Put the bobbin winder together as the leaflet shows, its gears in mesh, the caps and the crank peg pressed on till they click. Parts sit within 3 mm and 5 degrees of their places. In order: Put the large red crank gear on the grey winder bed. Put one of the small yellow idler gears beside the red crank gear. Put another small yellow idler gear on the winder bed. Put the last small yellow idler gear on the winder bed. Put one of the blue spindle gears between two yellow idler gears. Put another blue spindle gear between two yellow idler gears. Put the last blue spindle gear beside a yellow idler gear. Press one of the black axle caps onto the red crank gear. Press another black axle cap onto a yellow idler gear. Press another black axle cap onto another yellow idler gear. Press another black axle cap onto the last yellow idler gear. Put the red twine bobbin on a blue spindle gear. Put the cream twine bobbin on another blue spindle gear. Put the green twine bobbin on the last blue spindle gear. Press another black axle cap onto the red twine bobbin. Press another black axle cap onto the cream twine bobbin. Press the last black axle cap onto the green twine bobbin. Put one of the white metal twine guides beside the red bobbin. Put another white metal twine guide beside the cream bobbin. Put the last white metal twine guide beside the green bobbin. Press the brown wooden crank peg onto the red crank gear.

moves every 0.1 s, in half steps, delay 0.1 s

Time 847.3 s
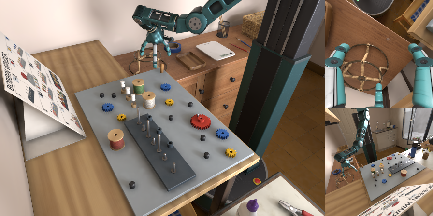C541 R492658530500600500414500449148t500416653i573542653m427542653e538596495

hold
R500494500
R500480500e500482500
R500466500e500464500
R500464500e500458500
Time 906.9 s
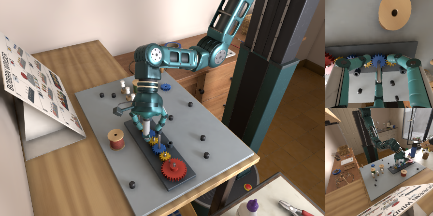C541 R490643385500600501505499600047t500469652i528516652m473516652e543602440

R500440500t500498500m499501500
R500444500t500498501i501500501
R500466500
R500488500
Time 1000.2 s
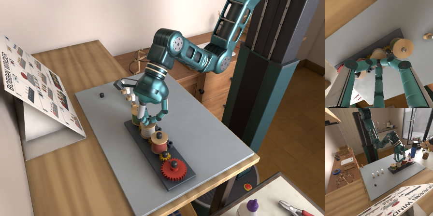C541 R490632386491600498549506587010t500486650i511506650m489506650e547608439

R500490500
Rt500520487i471483475m530483474
Rt500517489i475485478m526485478
Rt500513492i479488483m522487483
R500496500t500510495i483490487m518490487
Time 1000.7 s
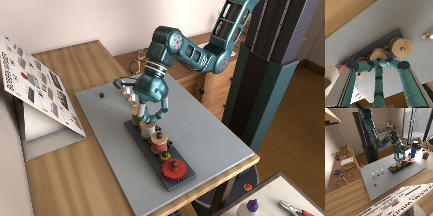C541 R490630386492600499549505587004t500491648i509505649m491505649e546608438

R500486500t500506498i488493492m513492492
R500474500t500502499i493496495m508495495
R500476500t500501500i495497497m506496497
Rt500501501i496498499m505497498
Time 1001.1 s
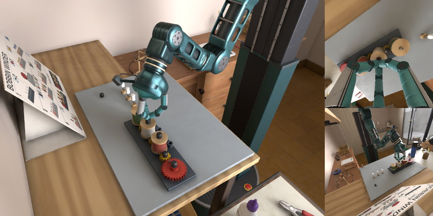C541 R490627386492600499549505587000t500492648i507504648m493504648e545607437

R500500500t500502500i495497498m506496497
Rt500496504i503502504m497502504
Rt500496502i502501501m499501501
Rt500502500i495497498m505497498
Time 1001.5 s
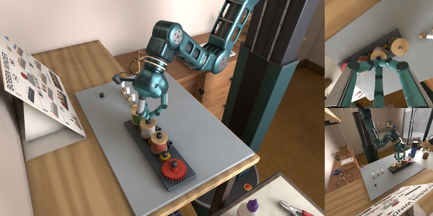C541 R490627386492600499549505587004t500489651i508505650m492505651e545607437

Rt500498501i502501501m499501501
Rt500502499i498499499m502499499
Rt500498502i503502502m497502502
R500496500500500496500t500493502i508504502m492505502
R498490499501500487500t500489502i511506502m489507502
R497486501503500484500t500491500
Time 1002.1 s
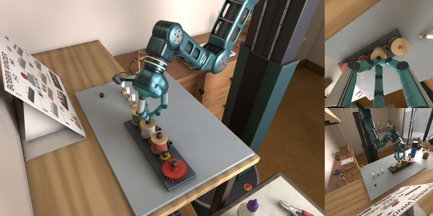C541 R490626386494600499549504587012t500485653i512507652m488507652e543606436

R497492501
hold
hold
hold
